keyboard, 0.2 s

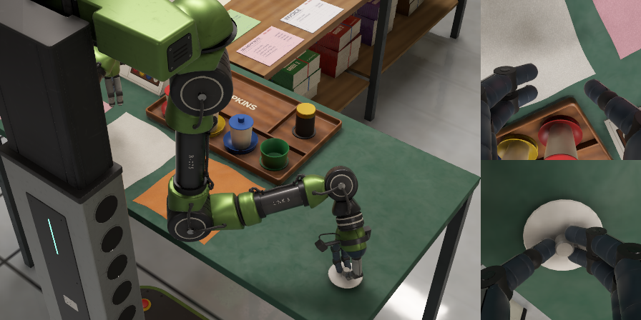R 242 1359 1099, 0 100 0, -37 0 93, 8, tips 0 -13 145, 12 12 146, -12 13 146. L -368 1265 1661, -1 100 0, -29 0 96, 44, tips 0 31 146, 12 -30 147, -12 -30 147. Base. Camera 2168, 0 67 74, 100 1 0

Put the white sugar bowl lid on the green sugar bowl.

R> r4 w1 x8
